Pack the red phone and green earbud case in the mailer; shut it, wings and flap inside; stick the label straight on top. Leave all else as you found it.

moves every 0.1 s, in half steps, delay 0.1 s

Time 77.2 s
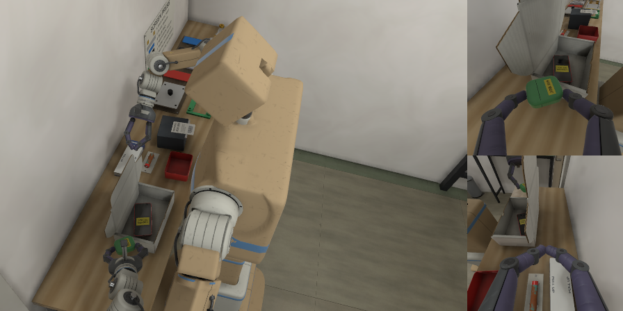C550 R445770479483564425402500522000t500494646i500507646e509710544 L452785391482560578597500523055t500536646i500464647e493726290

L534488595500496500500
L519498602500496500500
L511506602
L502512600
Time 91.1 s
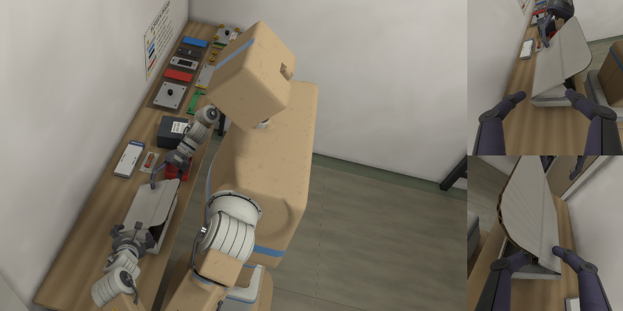C550 R470783444449557435417447519020t500482646i500519646e539731534 L457769395499562579597520485064t500541646i500460646e486722292

Rt500499500i500499500 L507458533500498471500
Ri500499500 L514464552499498476500
Rt500501500i500497499 L526476578499498486500
L534486595
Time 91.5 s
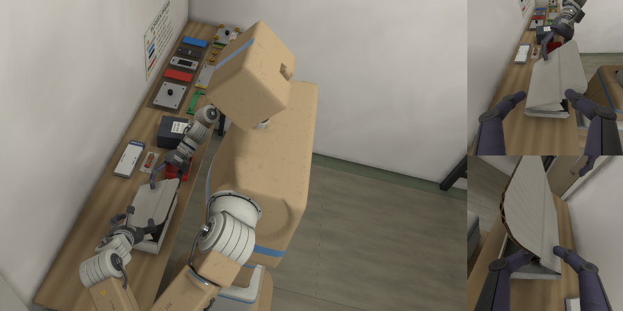C550 R470783444449557435417447519023t500481646i500520646e539731534 L459762403509562578599501487064t500541646i500460646e478722298

L537496602
L536504598500500500500
Rt500502499i500496499 L535508593
L532510577
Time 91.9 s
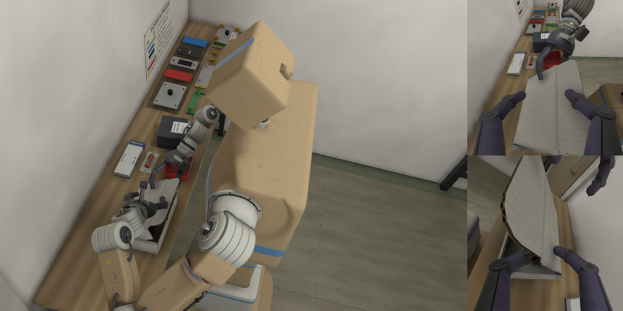C550 R470783444449557435417447519023t500481646i500520646e539731534 L466762423510562578599500487064t500541646i500460646e472730315

Rt500501500i500499500 L527514547
Rt500498500i500501500 L522516516
Rt500496500i500503500 L515510501
Rt500494500i500505500
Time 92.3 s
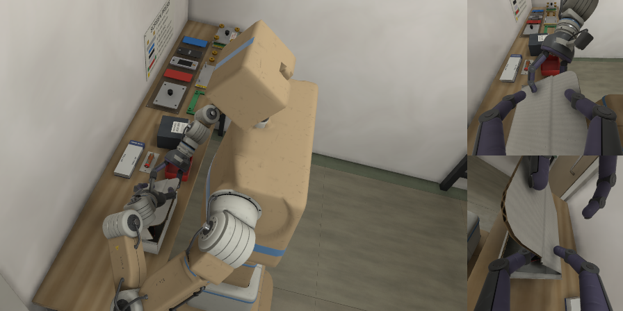C550 R470783444449557435417447519025t500480645i500522646e539731534 L471765432510562578599500487063t500540646i500460646e472735326

Rt500493501i500506500
Rt500493501i500504500
hold
Rt500497500 Lt500501501
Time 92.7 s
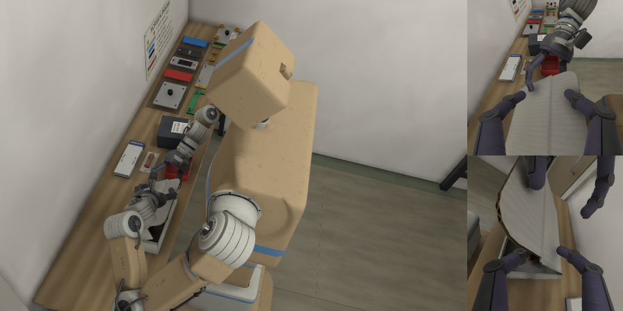C550 R470783444449557435417447519039t500472646i500527646e539731534 L471765432510562578599500487063t500540646i500460646e472736325

hold
hold
Rt500501500
R504498509 Lt500502500
R509498533t500502500 L506498499
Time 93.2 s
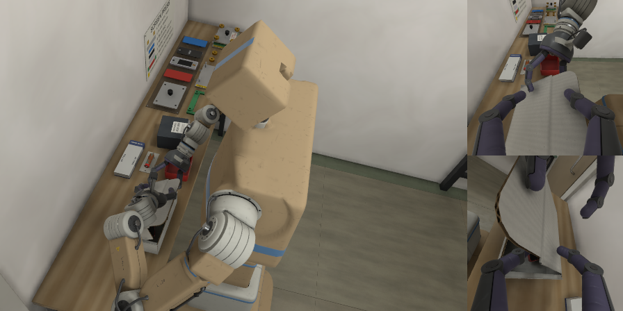C550 R470783444449557435417447519041t500470646i500527646e539731534 L471765432510562578599500487063t500540646i500460646e472736325

R512496555500498502500 L508500498502498500500
R512496565501496504500t500503500 L514506497
R505498558503492505500t500506500i500495500 L515514495
R493498541506486509500 L521522493t500502500
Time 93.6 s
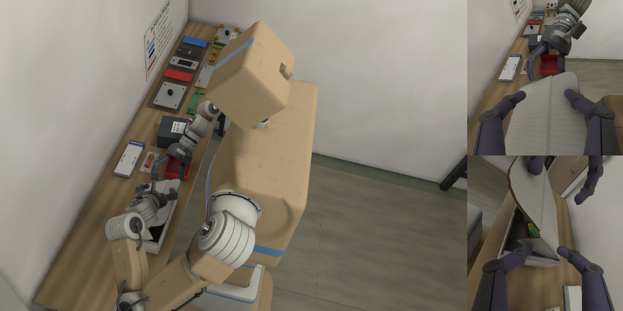C550 R471783454449556435417446518039t500472646i500527646e543726539 L472766432509561579599500488063t500540646i500460646e474737325

R481498523509480512500t500506500i500495500 L521528493
R472498512510474516500t500502499e464488504 L523534493
R469498507512470518500t500512496i500484495 L521536493
R467496507512468518500t500503499i500496499 L521536493
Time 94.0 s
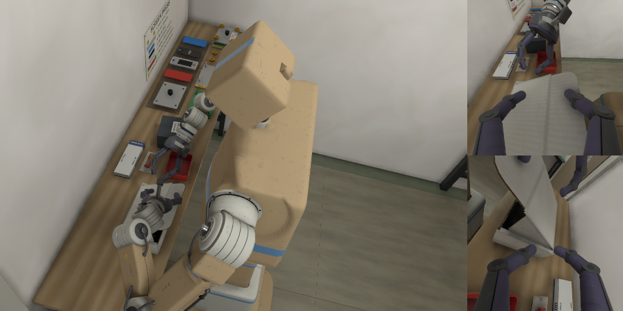C550 R468783460454556431421439504027t500478646i500522646e540722542 L476772431510561579599500488063t500540646i500460646e479740323

R468496505512468518500t500511497i500485495 L519538494
R468498503513468520500t500495502i500506502 L517538494t500502499
R469500499513470520500 L515540495e517508494
R470500494512470518500i500509503 L513540495500500500500
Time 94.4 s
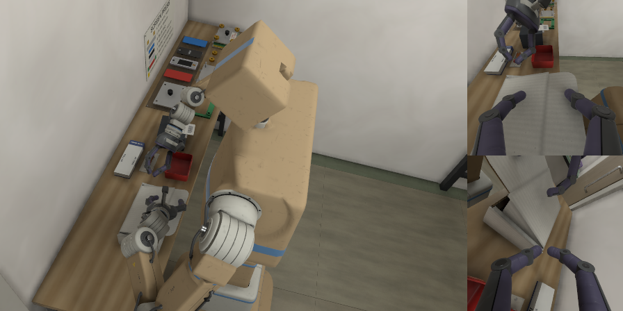C550 R461783461462556426431430482008t500486644i500511643e531720541 L480780430510561579599500488064t500541646i500460646e485743321

R469502491512470518500 L511538495t500502500
R466504487513468520500 L510534498501500504500
R467504481513468520500 L508530498500500510500t500501501
R468506474513468520500 L507522496502500516500
